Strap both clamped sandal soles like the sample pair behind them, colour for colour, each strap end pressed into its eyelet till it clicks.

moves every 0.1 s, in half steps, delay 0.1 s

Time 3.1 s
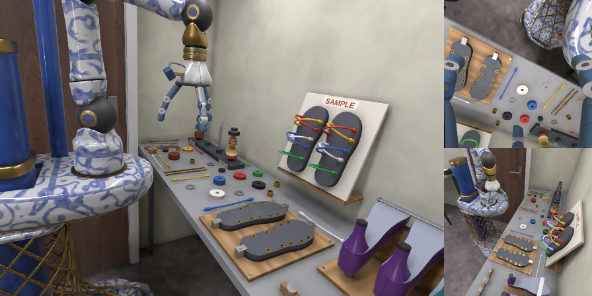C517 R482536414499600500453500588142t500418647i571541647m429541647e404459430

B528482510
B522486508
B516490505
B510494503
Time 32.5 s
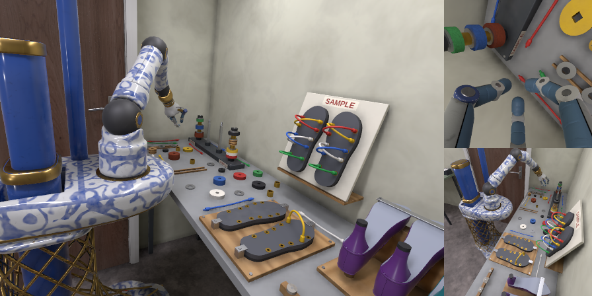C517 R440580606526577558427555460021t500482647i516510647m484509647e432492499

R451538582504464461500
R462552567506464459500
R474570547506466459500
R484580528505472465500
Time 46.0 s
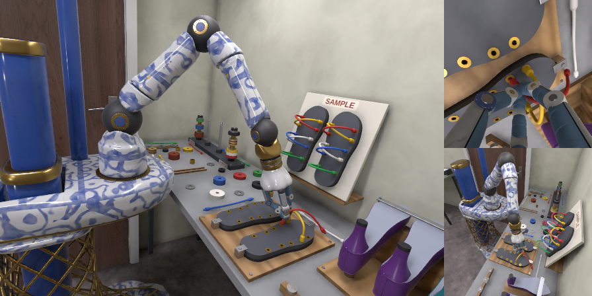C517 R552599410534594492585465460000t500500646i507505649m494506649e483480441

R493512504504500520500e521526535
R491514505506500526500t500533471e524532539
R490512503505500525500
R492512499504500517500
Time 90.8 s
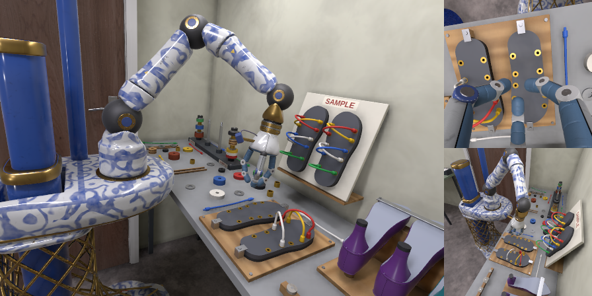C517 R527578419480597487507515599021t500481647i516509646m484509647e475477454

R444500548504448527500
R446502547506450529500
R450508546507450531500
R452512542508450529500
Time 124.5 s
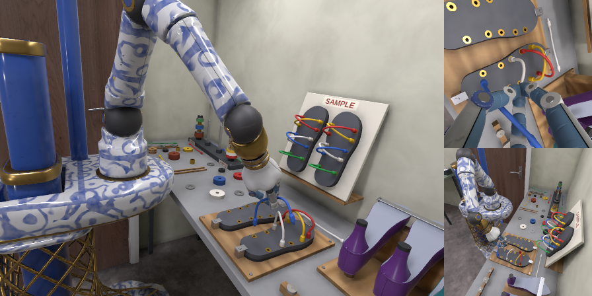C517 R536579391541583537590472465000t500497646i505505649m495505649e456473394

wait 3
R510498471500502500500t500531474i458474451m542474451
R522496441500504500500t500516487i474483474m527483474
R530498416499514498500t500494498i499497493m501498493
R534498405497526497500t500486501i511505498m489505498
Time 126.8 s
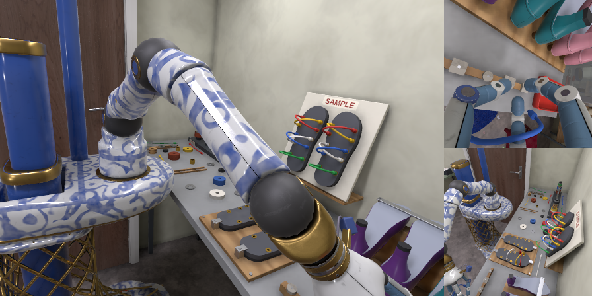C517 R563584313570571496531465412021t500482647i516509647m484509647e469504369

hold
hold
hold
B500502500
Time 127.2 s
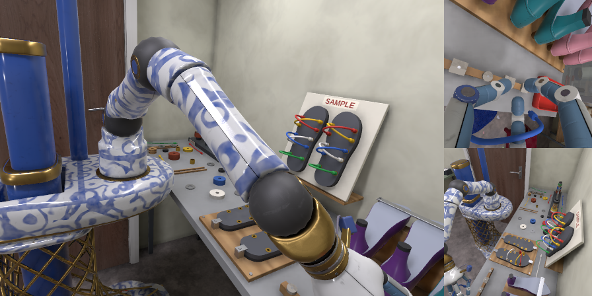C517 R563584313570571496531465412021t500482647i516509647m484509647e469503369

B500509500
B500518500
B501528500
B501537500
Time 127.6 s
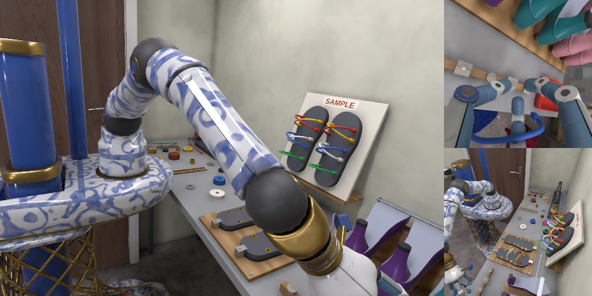C517 R561584316570571496531465412021t500482647i516509647m484509647e468503372

B501545500
B501551500
B501555500
B501558500
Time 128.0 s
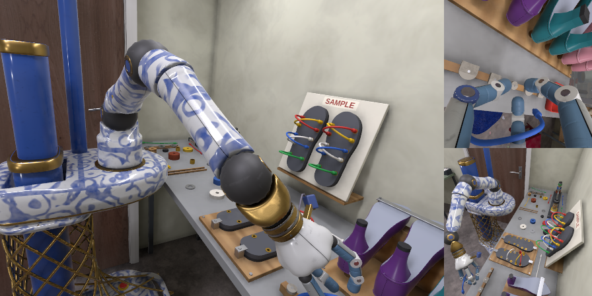C517 R553584332570571496531465412021t500482647i516509647m484509647e459503388

B501560501
B502561501
B502559500
B501555500
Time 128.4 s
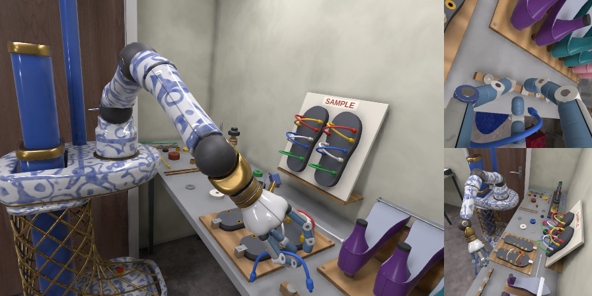C517 R541584354570571496531465412021t500482647i516509647m484509647e447503410

B501551500
B501544500
B501537500
B500527500
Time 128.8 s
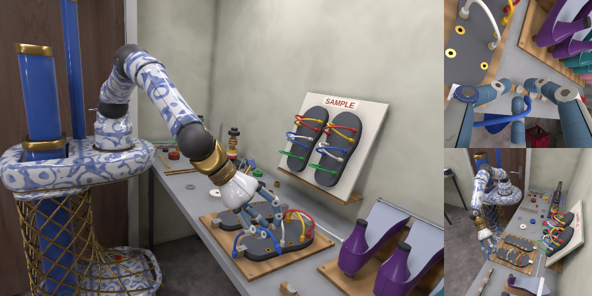C517 R530584373570571496531465412021t500482647i516509647m484509647e437503429

B500518500
hold
hold
hold
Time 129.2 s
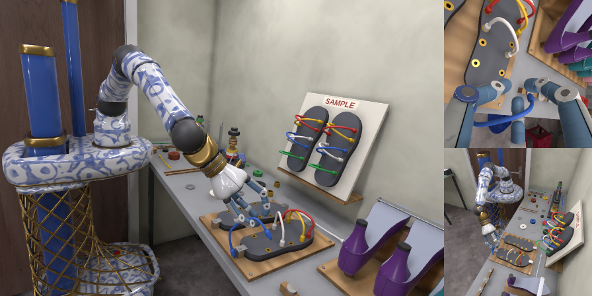C517 R526584380570571496531465412021t500482647i516509647m484509647e433503436

hold
hold
hold
hold
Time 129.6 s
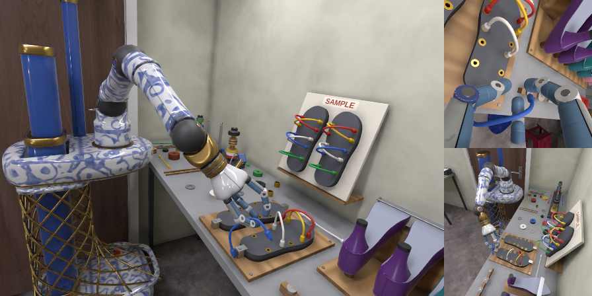C517 R527584380570571496531465412021t500482647i516509647m484509647e433503436

hold
R489490499
R479488496
R473516496
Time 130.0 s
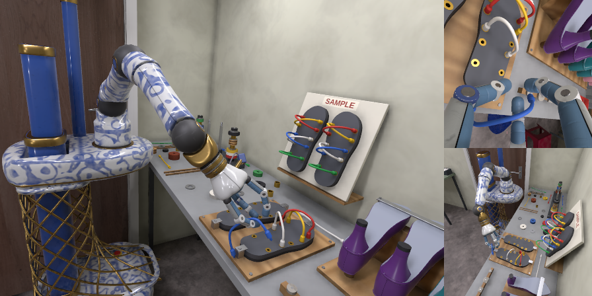C517 R526583380570571496531465412021t500482647i516509647m484509647e432503436

R476554496500502500500
R485566497
R492554499
R496532501
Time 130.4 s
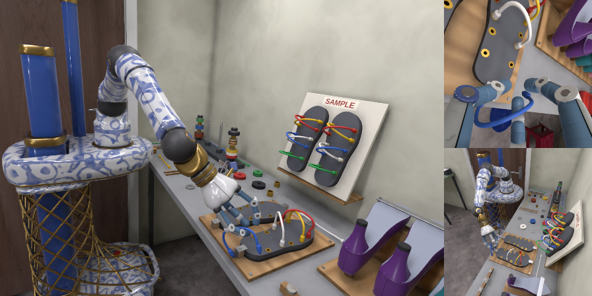C517 R521591379570571495530465411021t500482647i516509647m484509647e430505433

hold
R500502500
R500500500
hold
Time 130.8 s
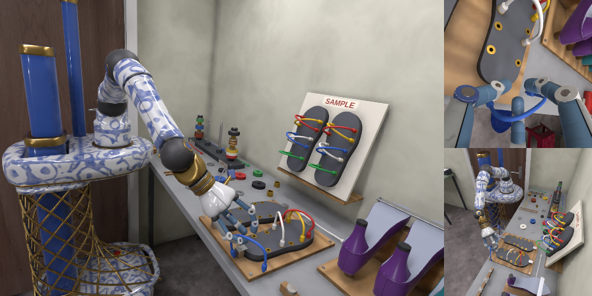C517 R521595379570571495530465411021t500482647i516509647m484509647e429507431

hold
hold
hold
hold
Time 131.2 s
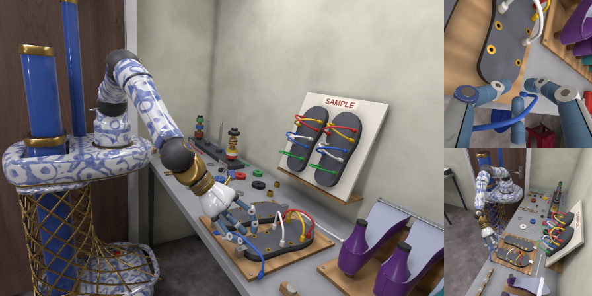C517 R521595379570571495530465411021t500482647i516509647m484509647e429507431

hold
hold
hold
hold
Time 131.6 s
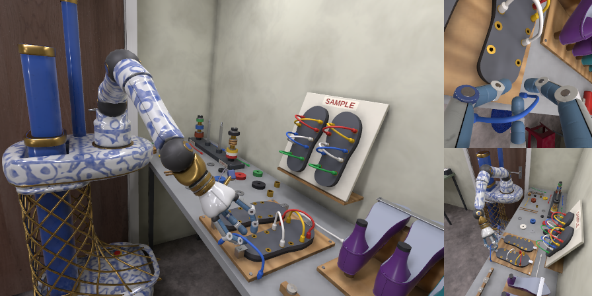C517 R521595379570571495530465411021t500482647i516509647m484509647e429507431

hold
hold
R504482502t500502500i498499500m502499500
R510462502t500506500i495497500m505497500
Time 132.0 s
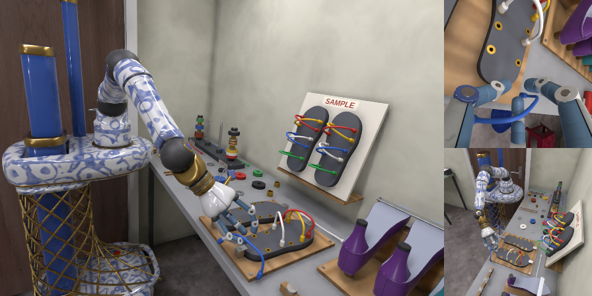C517 R521595379570571495530465411021t500482647i516509647m484509647e429507431

R514440507
R513424513t500506500i495497500m506497500
R506416523t500504498i495497497m506497497
R499414534500498500500t500512493i484491490m516491490
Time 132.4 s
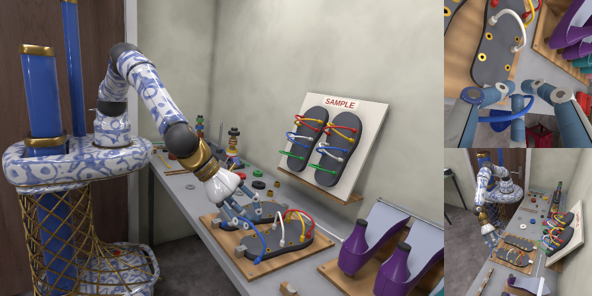C517 R523584380570571495530465411010t500488647i511506647m489506647e430501435

R486426550501496502500t500503499i496498498m504498498
R477442560504490502500t500507497i490495495m510494495
R474460563507480505500t500514492i482490488m518490487
R474472560510472510500t500517490i479488485m521488484
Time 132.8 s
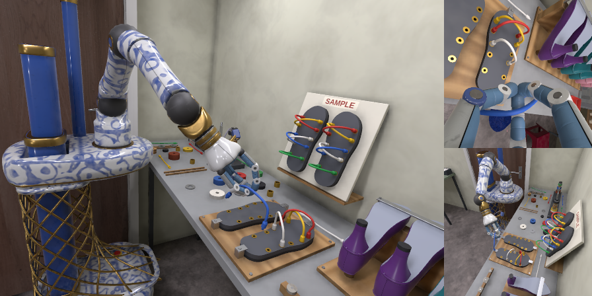C517 R521569390570571498532465412000t500492645i506503645m494503645e426488444

R474484557511468514500t500498502i503502502m498502502
R474488557511466514500t500502499i496498498m504498498
R474492557510466512500t500508496i489494493m512494493
R476494559509466514500t500499501i501501501m499501501
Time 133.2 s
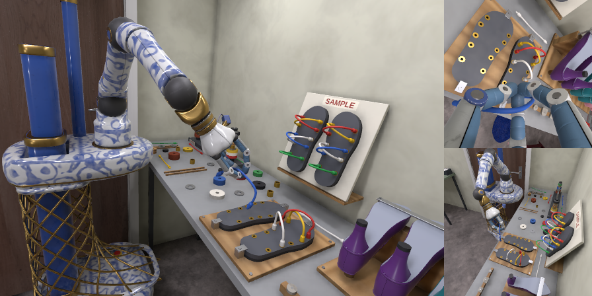C517 R515565402563576517552474419000t500491646i507504645m493503646e425485446

R475498561508466516500
R475500561508466516500
R475500561507466515500
R476500566507466515500
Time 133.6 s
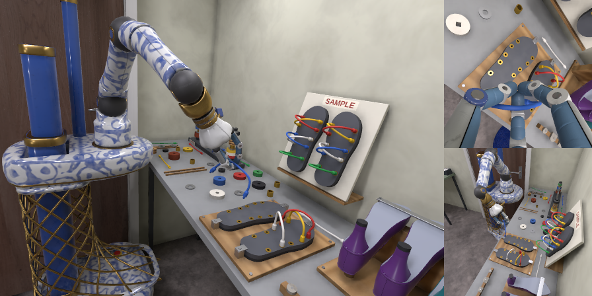C517 R510564415549580534572485432002t500490647i508504646m492504647e426484448

R477502570505466516500
R476504571504466517500
R477506576503466516500
R478506580503466516500
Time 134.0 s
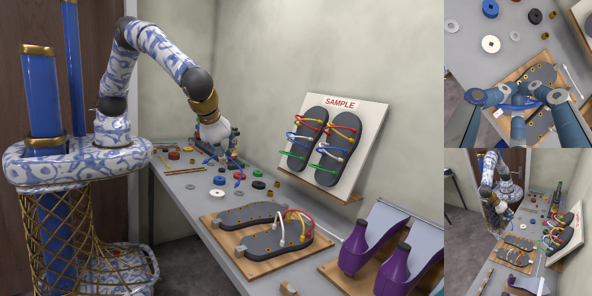C517 R504564430531583546587495451002t500490647i508504646m492504647e428483451

R479506585501468517500
R478506590501468517500
R481508593500470516500
R483508594499472514500
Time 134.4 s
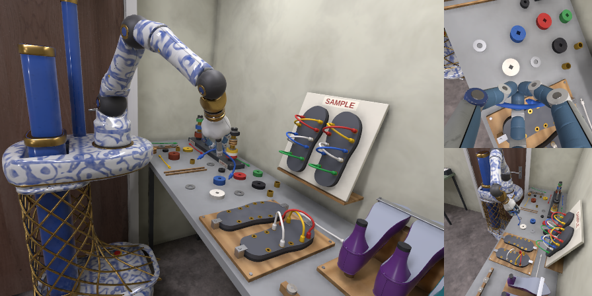C517 R499566447510585552596506472002t500490647i508504646m492504647e431480457

R485508595497472513500
R486508597499474511500
R488510595499480511500
R489512594499484511500
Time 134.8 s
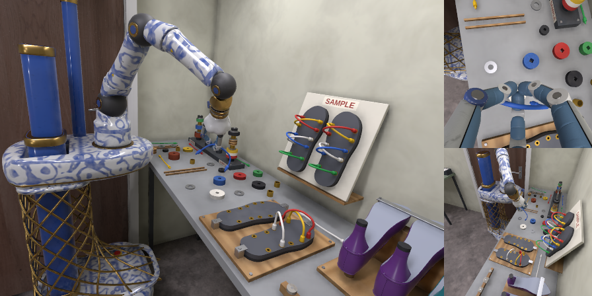C517 R495567467492586551599514491002t500490647i508504646m492504647e434478465

R492512594498490510500
R493514596496496508500
R495516595498500507500e507494528
R496516593499500508500
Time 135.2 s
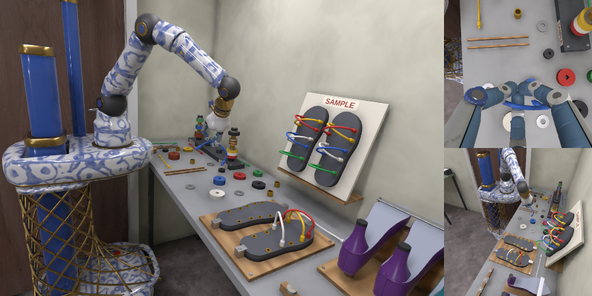C517 R493570487482586548598521498002t500490647i508504646m492504647e436476473

R497516582499500506500
R500516572500500503500
R500512557
R500508541
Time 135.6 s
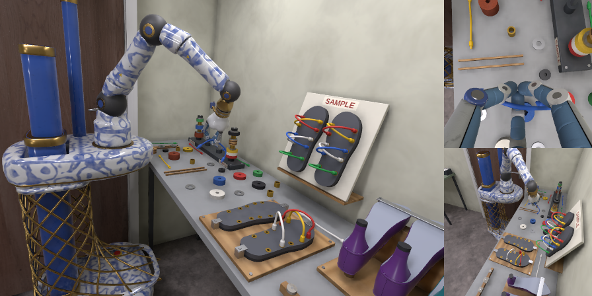C517 R493574504478586547597525498002t500490647i508504646m492504647e438476478

R501506523
hold
hold
R500498500
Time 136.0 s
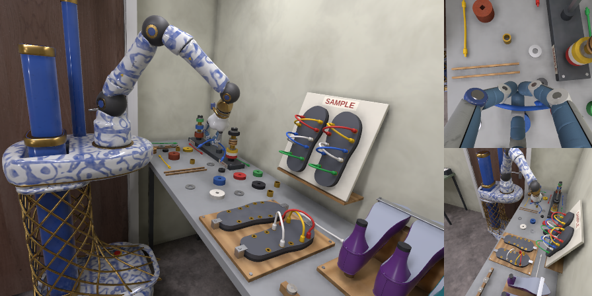C517 R493575510478586547597526498002t500490647i508504646m492504647e439476480

hold
hold
hold
hold
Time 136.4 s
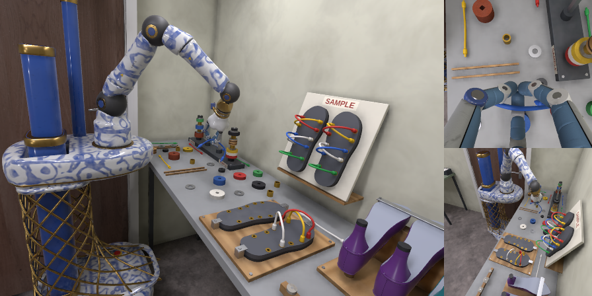C517 R493575510479585547597525498002t500490647i508504646m492504647e439476480

R499516498
R496534495
R492548491
R487552487
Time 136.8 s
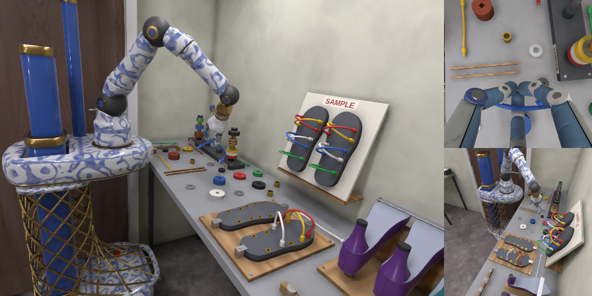C517 R493579510478585547597526498002t500490647i508504646m492504647e441477479

R478552482
R471546474
R462540469498500501500
R461534468
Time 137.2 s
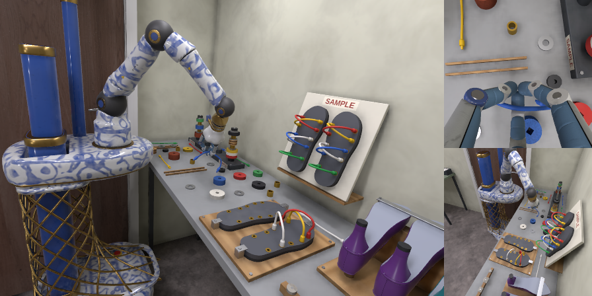C517 R488589506478585548597526498002t500490647i508504646m492504647e443480476

R461532468
R462536466
R468542470
R474548475
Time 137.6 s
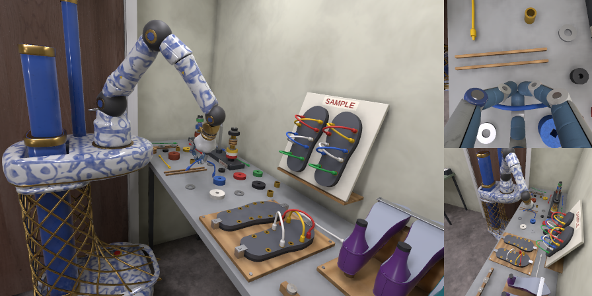C517 R480597499478585547597526498002t500490647i508504646m492504647e442480472

R482550481497500500500
R490548485
R495540491
R499532493
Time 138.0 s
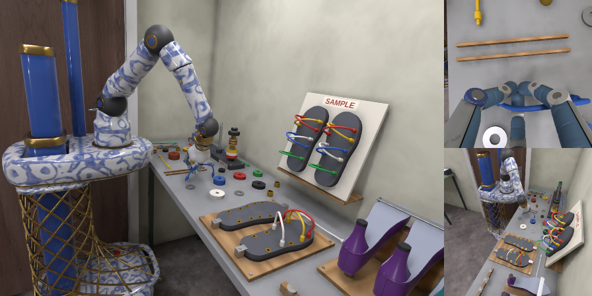C517 R476607495478586547597526498002t500490647i508504646m492504647e445485468

R501518494
hold
R500500500
hold
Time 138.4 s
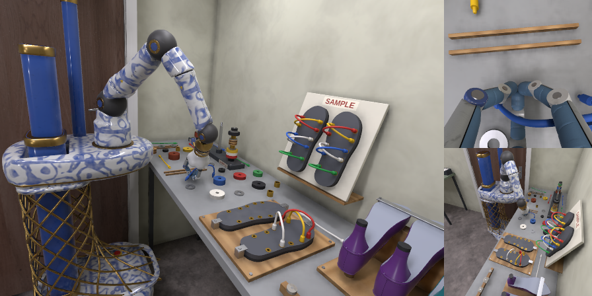C517 R476611494478586546597526498002t500490647i508504646m492504647e447488467

hold
hold
hold
hold
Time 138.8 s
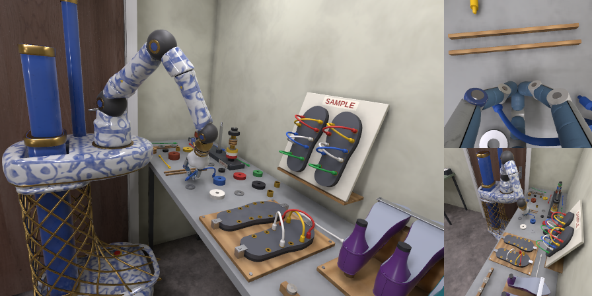C517 R476611494478586546597526498002t500490647i508504646m492504647e447488467

hold
hold
hold
hold
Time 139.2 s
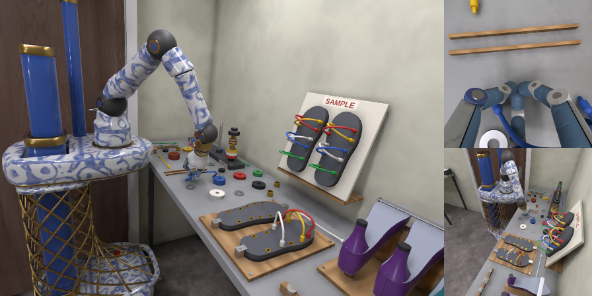C517 R476611494478586546597526498002t500490647i508504646m492504647e447488467

hold
hold
hold
R496500508492500496500t500497500i504502501m497502500
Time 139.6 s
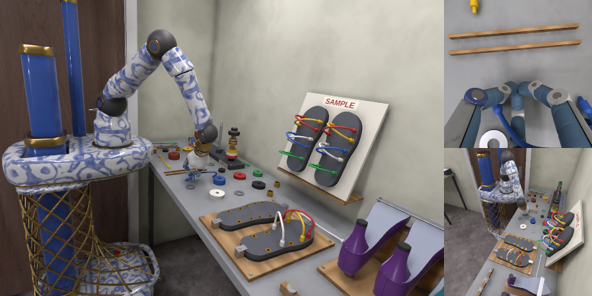C517 R476611494478586546597526498002t500490647i508504646m492504647e447488467

R495498517486500493500t500491500i508505501m492505500
R494498521482498491500t500486500i513507500m487508500
R495498519481498490500t500485500i513508500m486508500
R495498519481498490500i510506500
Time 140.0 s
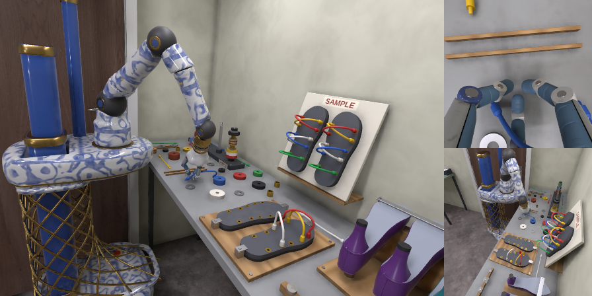C517 R475611496481590539598522496018t500482647i514508647m486508646e446484472

R495498519481498490500
R495500519480498491500m496503501
R495500519480498491500m497502501
R495500519481498490500
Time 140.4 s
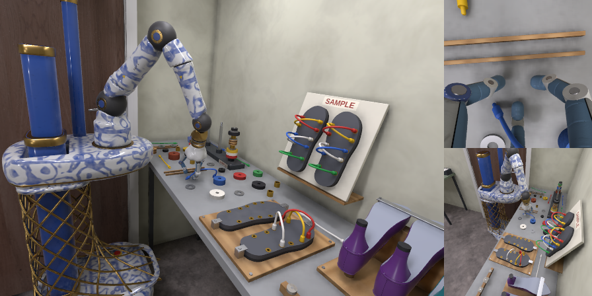C517 R475611500488596526599514495039t500472647i524514647m476513646e444479481

R495498519481498490500m499501500
R495498519482498491500m501500500
R494500521482498491500
R492502519480498491500
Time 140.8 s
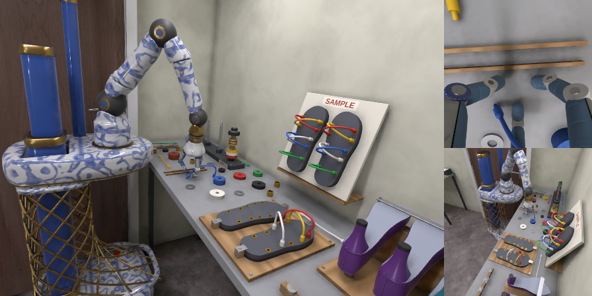C517 R474611503494599513600506495041t500472647i524514647m475515647e442476492

R494500518480498491500
R497496513
R499494508496500498500
R500486503t500497501
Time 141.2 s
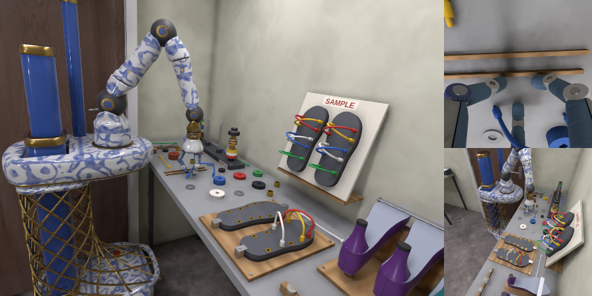C517 R473611506500600500600500496039t500474646i524514647m476514647e440474504

R500474500t500499500
R499462498
R499452498
R500450500
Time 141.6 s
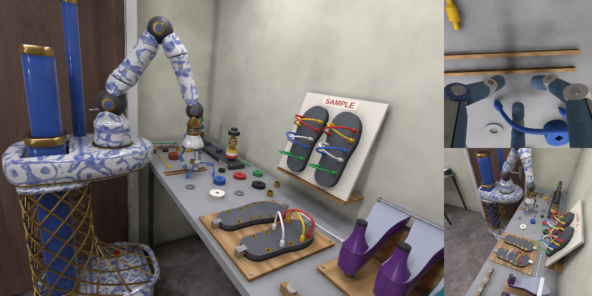C517 R473606506500600500600500496040t500472647i524514647m476514647e435471504

R500452500
R500458500
R500466500
R500480500
